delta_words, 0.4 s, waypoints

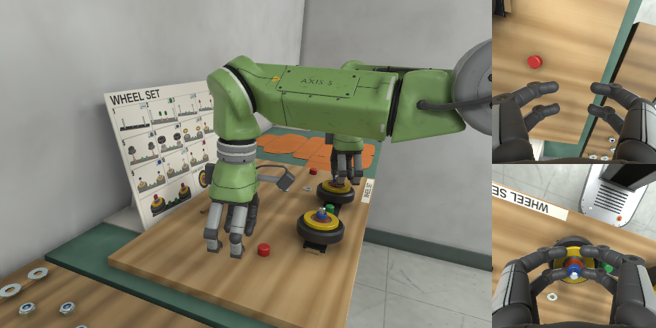R 263 312 784, 7 100 -1, -7 0 -100, 16, tips 18 -16 131, 18 15 131, -18 16 131, -18 -17 130. L -8 307 480, 0 100 0, -24 0 -97, 42, tips 18 29 131, 18 -29 131, -18 -29 130, -18 29 130. Base. Camera 387, 1 33 94, 100 -4 0

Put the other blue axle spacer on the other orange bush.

R down 5 tipaway 0 open 1t500500500i500500500m500494497r500506498 L close 1t500500500i500500500m500500500r500500500 B500500500
